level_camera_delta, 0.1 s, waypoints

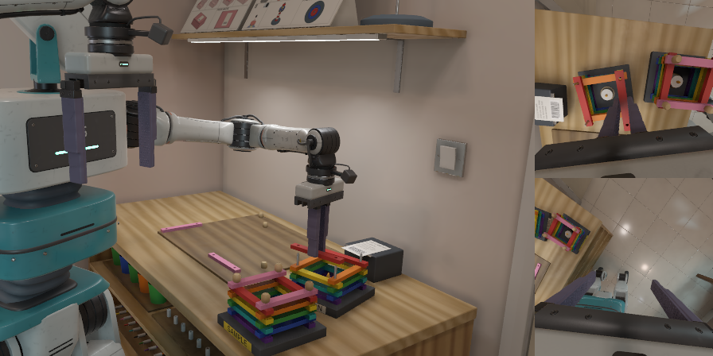R -224 166 765, 0 100 0, -49 0 -87, 128. L 129 436 1148, 0 100 0, -66 0 -75, 17. Base. Camera 572, 1 23 97, 100 -3 0

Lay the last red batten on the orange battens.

R499500499 L501510500500500500483 B500500500
